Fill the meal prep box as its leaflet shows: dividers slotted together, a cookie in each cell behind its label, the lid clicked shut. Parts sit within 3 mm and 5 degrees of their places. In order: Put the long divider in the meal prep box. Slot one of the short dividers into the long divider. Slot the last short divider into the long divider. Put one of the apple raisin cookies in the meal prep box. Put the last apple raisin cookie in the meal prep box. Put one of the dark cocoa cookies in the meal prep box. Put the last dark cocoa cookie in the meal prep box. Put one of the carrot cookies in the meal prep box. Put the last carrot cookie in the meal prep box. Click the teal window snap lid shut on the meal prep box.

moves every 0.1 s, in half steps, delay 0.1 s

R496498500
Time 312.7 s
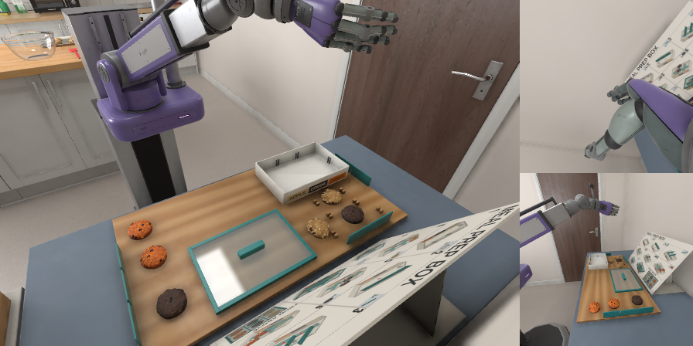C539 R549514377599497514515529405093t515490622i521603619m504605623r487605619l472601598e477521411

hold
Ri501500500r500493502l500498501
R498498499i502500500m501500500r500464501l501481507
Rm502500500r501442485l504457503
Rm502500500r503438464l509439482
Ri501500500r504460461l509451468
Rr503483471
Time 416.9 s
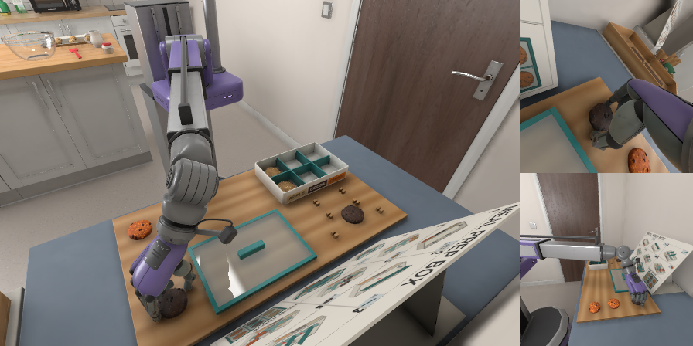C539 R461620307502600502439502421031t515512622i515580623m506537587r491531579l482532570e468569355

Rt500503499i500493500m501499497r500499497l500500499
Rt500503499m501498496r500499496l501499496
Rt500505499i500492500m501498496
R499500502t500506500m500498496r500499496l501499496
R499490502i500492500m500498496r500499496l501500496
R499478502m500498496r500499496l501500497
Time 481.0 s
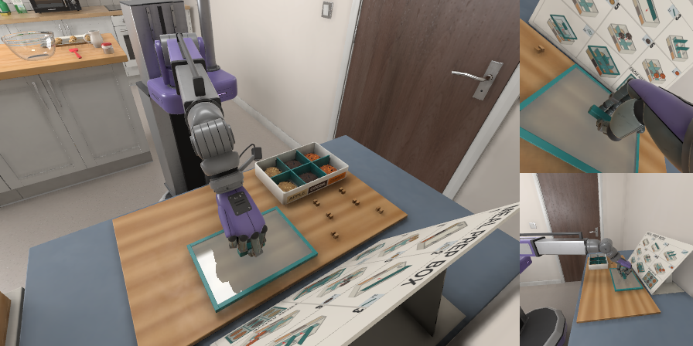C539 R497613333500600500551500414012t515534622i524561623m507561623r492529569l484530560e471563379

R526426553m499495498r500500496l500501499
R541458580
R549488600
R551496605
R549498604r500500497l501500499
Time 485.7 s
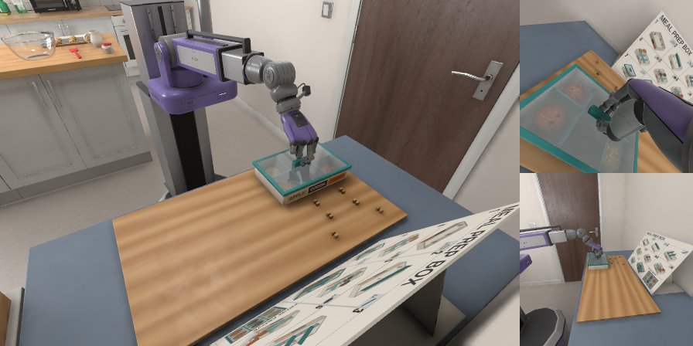C539 R530607399499600499552500415013t515534622i524561623m506561623r492528564l483530556e497559440

hold
R497494501
Rt500508497i499498499m500497499
Rt500503499i500499500m500499500r500500499
Rt500499500i500501500m500501500r500500499
Rr499500500
Rt500499500i500501500r499500500
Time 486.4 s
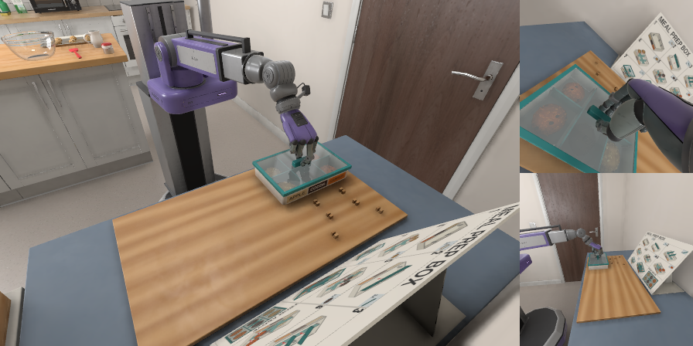C539 R530607399499600498552499415015t516532622i524562623m506562623r492528564l483531556e496559441

Rt500499500i500501500m500501500r500500499
Rt500497500i500503500m500503500r501500500
Rt500495500i500506500m500505500r500500503l500499503
Ri500504500m500505500r500499505l499500508
Rr499502508
Rr499501506l500502510
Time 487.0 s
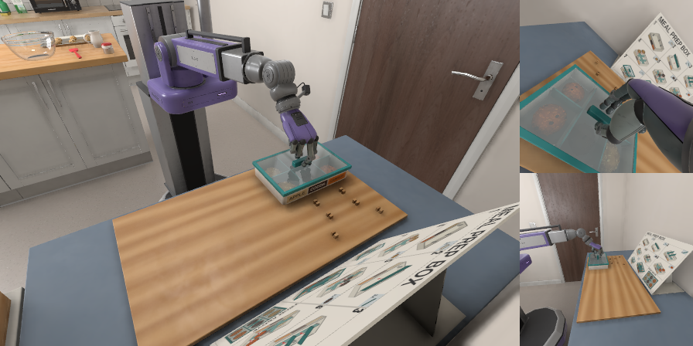C539 R530606399499600499552499415025t516527622i524567623m506567623r492528568l482530561e497558441

Rr499501504
R497494501t499500500r500501503
R497472501r500501502
R498448499498500499500t500499500i500501500m500501500r500501502l500501502
R503424495488498492500t500495500i500505500m500505500r499501502l500501502
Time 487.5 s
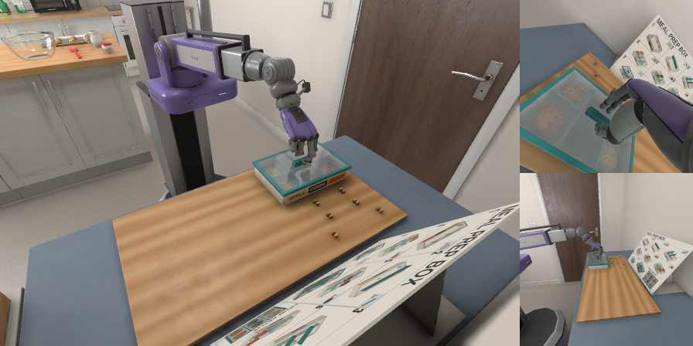C539 R530603399499600498552499415026t515527622i524568623m506568623r492530576l482531568e496557441

R507414490476496481500t500492500i500508500m500508500l500501502
R511420486464496473500t500490500i500511500m500510500r500501501
R513432482456494467500t500489500i500511500m500511500
R516440481450492465500t500490500i500510500m500509500
R516444481450492465500
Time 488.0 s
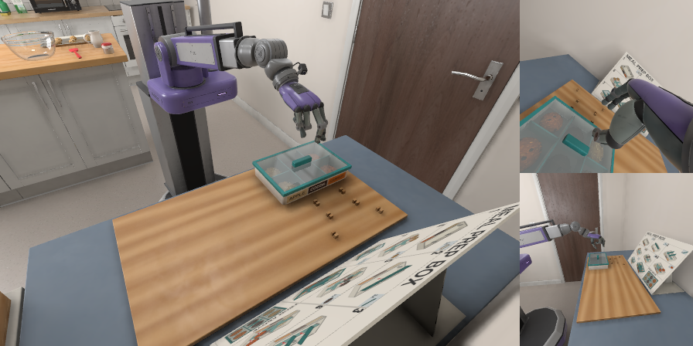C539 R534584395519594472552467421051t515515622i524581623m506581623r491532578l482532570e492550446

R515446478450494465500m500503500l500500501
R515450478452494466500
R512458484461494470500
R509468487469496476500
R502482492482498487500
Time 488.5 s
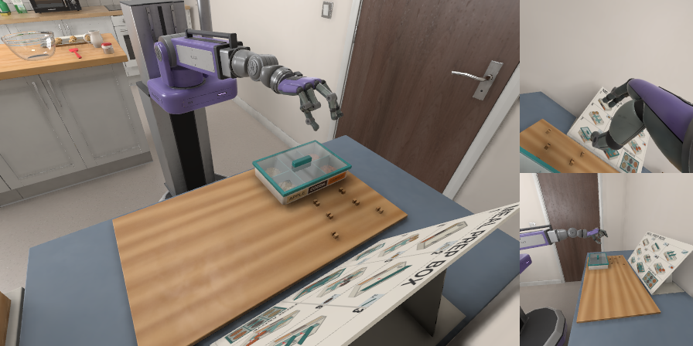C539 R539571389544569442541428445060t515510622i524585623m506585623r492532578l482532571e487558450

R499494497
hold
hold
hold
hold
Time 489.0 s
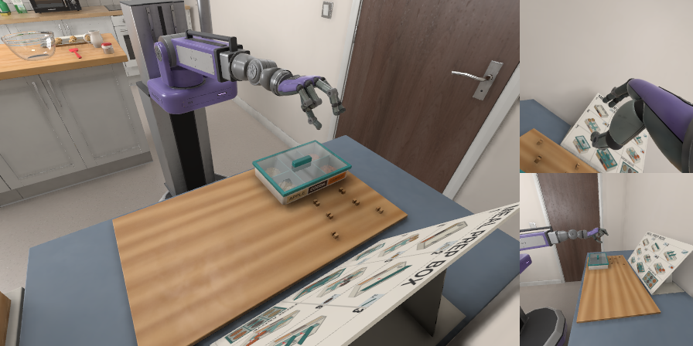C539 R540569388546564439539423449060t515510622i524585623m506585623r492532578l482532571e487560450

hold
hold
hold
hold
hold
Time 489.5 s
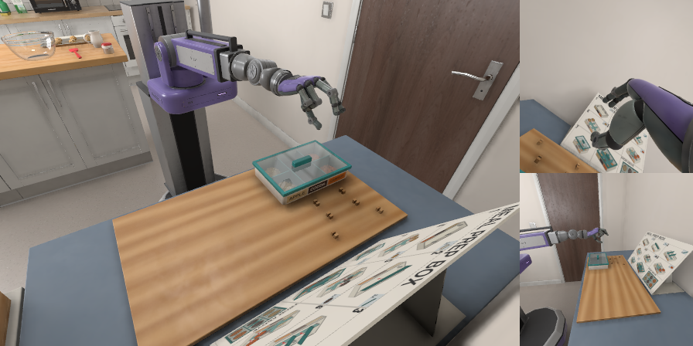C539 R540569388546564439539423449060t515510622i524585623m506585623r492532578l482532571e487560450

done
